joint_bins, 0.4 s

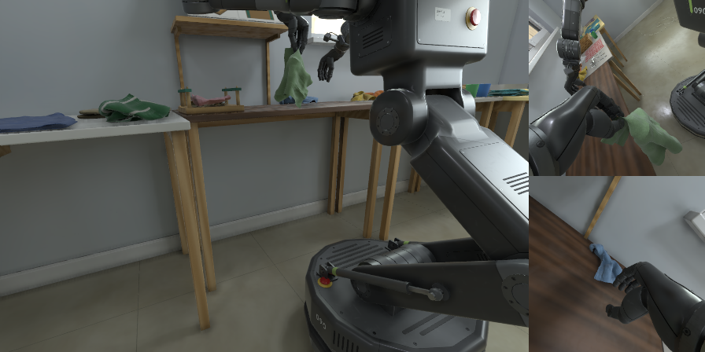R joints 130 39 -126 107 -123 52 -96, 600 -170 903, 18 1 -98, 98 0 18, 37, tips 15 21 124, 21 73 125, 4 73 125, -13 74 122, -27 75 110. L joints 108 51 -76 114 118 -72 -23, 400 105 987, 0 0 -100, -3 100 0, 0, tips 15 -40 124, 21 -55 126, 4 -53 126, -13 -47 122, -27 -49 110. Torso joints 182. Base. Camera -452 625 848, 87 -38 -32, -41 -91 -3

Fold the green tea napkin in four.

128 128 128 128 128 128 128 99 128 128 128 128 128 128 128 128 128 128 128 128 128 128 128 114 134 116 139 114 145 122 0 128 128 128 128 128 128 128 128 128 128 128 128 128 128 128 129 128 128 128
